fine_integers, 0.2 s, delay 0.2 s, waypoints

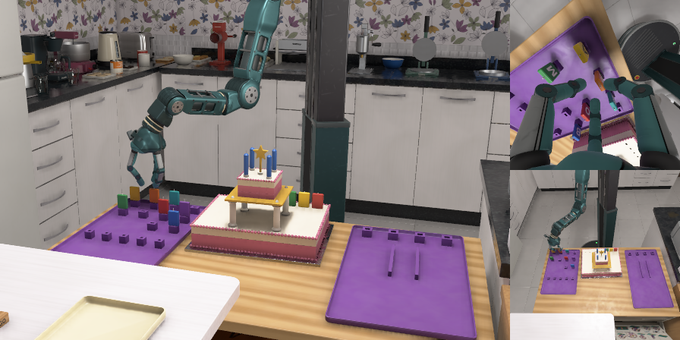R 444 214 94, -1 -1 -100, -99 -12 1, 33, tips 0 -25 153, 21 12 152, -22 13 153. Base. Camera 347 1959 653, -11 -95 -29, -99 12 1
44365,21448,9353,23424,-20768,-48,3285,0,-2459,15263,2126,1228,15227,-2168,1252,15284,0,0,0

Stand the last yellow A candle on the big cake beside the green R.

47788,19776,9027,23462,-20808,42,3312,0,-2432,15223,2085,1207,15234,-2171,1265,15309,0,0,1
